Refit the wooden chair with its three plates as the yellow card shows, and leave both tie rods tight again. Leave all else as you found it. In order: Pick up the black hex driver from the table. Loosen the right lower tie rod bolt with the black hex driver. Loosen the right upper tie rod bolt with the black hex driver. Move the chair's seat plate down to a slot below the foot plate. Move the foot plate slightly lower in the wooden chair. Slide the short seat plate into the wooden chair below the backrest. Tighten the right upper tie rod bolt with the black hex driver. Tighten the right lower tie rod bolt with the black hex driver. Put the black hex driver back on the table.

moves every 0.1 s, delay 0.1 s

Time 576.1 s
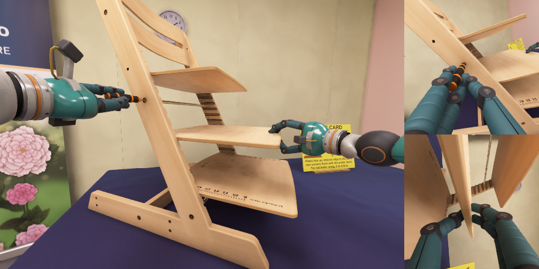C508 R556517381448498585502400499003t500484644i512505646m488505645e616505264 L459494341537498593587536467000t500488647i512463657m488487657e377469250 E496508

L499504504507500515500m500479501
L498505504507500517500m500480501
L498505505507500517500m500479501e503494503
L498505505508500517500m500480501
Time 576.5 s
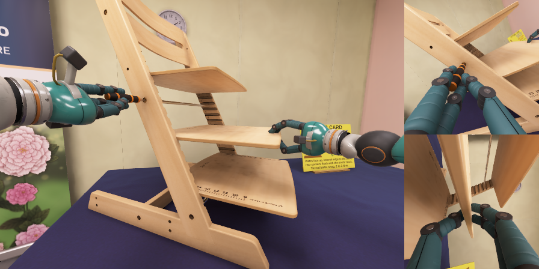C508 R557517381448498585502400499003t500484644i512505646m488505645e616505264 L458495341537497593578555471000t500488647i512463657m488487656e378469250 E496508

L498504504506500514500m500479501
Lm500480501
Lm500479501
Lt500467471m500480501
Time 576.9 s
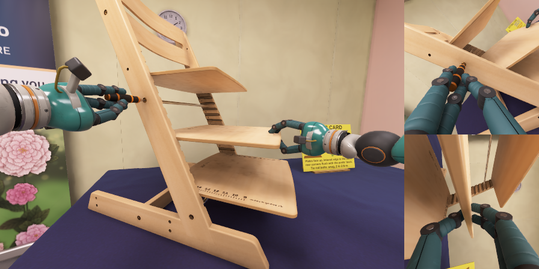C508 R556518381448498585502400499003t500484644i512505646m488505645e616505264 L457496341538496593567570476000t500488647i512463657m488487656e378467250 E496508

Lm500479501
L500501504501500503500m500480501
L499502504503500508500m500479501
L499503504505500511500m500480501
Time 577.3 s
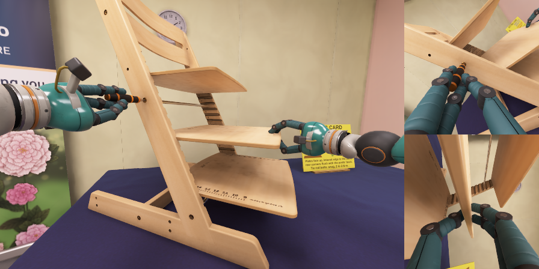C508 R557518381448498585502400499003t500484644i512505646m488505645e616505264 L457496341538496593566571476000t500488647i512463657m488487656e378467250 E496508

L499503504505500511500t500468471m500479501
L499502504504500509500t500464474m500480501
Lm500479501
Lm500480501
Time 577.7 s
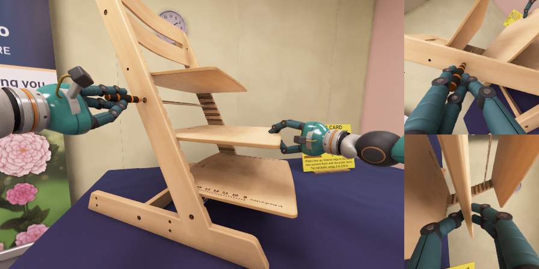C508 R557518381448498585502400499003t500484644i512505646m488505645e616505264 L456497342538495592556581481000t500488647i512463657m488487656e379467250 E496508

L500500504500500501500t500466474m500479501
L500500504t500468475m500481501
Lt500468476i500568479
Rt500517492i500488495m500489495 Lt500468475m500481501
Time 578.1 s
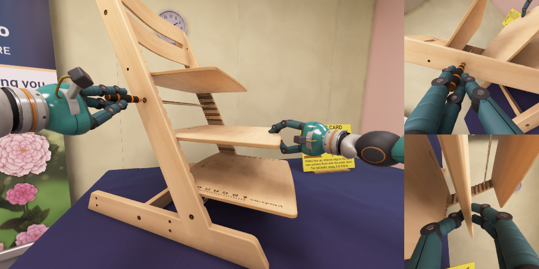C508 R557518381448498585502400499003t500484644i512505646m488505645e616505264 L456497342539496592555581480000t500487648i512462657m488486657e378466250 E496508

Rt500501500i500499500m500499500 Lt500467475
Rt500499500i500501500m500501500 Lt500467474
Rt500498500i500503500m500503500 Lt500465473
Rt500497500i500504500m500504500 Lt500466473
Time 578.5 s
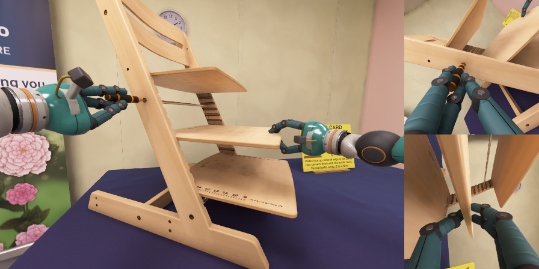C508 R557517381448498585502400499007t500482645i512506647m488506646e616505264 L456497342539496592555581480000t500487648i512462657m488486657e378466250 E496508

Rt500492500i500513500m500513500 Lt500465472
Rt500485500i500518500m500518501 Lt500465473i500567480
Rt500489500i500516500 Li500568479
Rt500496500 Lt500464471i500567480
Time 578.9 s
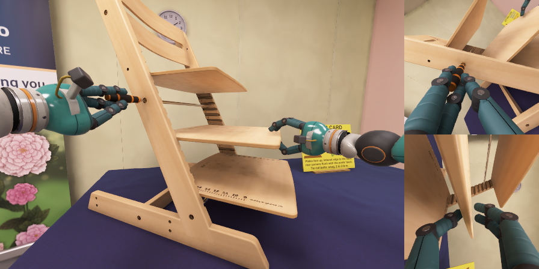C508 R556517381448498585502400499024t500475645i512516646m488516646e616504264 L457497342539496592555581480000t500487648i512462657m488486657e378466250 E496508

Rt500503500 Lt500465472i500568479
Rm500502500 Lt500463470i500567480
Lt500464471i500568479
Lt500466467i500567480
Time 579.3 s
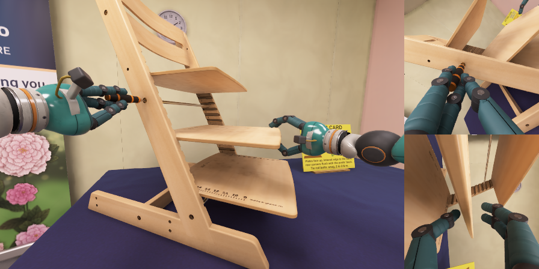C508 R556517381448499585502400499037t500471645i512526647m488525646e616505264 L457497342539496592555581480000t500487648i512462657m488486657e378466250 E496508

Lt500463470i500568479
Lt500465466i500567480
Li500568479
Li500567480
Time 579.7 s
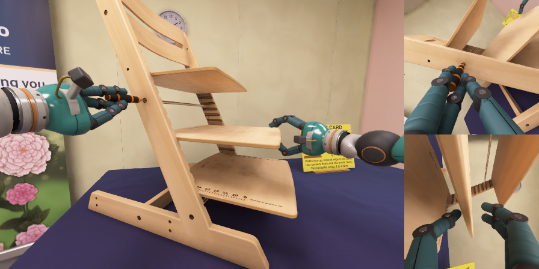C508 R556517381448499585502400499037t500472645i512526647m488526646e616505264 L457497342539496592555581480000t500487647i512462657m488486657e378466250 E496508

R500501502 Li500568479
Li500567480
Lt500464465i500568479
R501501501 Lt500465467i500567480
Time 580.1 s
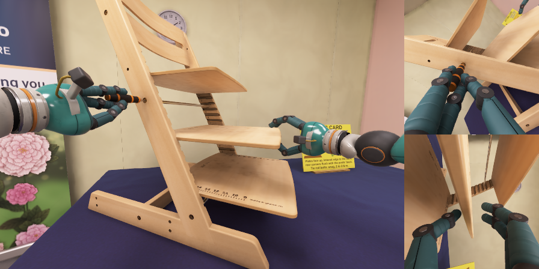C508 R556518382448499585502400499037t500472645i512526647m488526646e616504264 L456497342539496592555581480000t500487647i512462657m488487657e378466250 E496508

Lt500469472i500568479
Lt500468471i500567480
R502501498 Lt500468470i500568479
R505501493 Lt500468471i500566480
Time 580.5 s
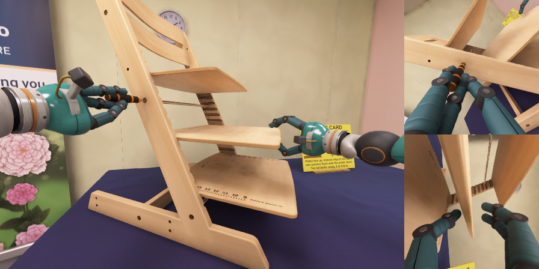C508 R557518382448499585502400499037t500472645i512526647m488526646e616504264 L456497342539496592555581481000t500488647i512462657m488487657e378466250 E496508

R508501487 Lt500469472i500567479
R511501482 Lt500470473i500566480
R514503477 Lt500471474i500566480
R517506475 Lt500471474m500479501
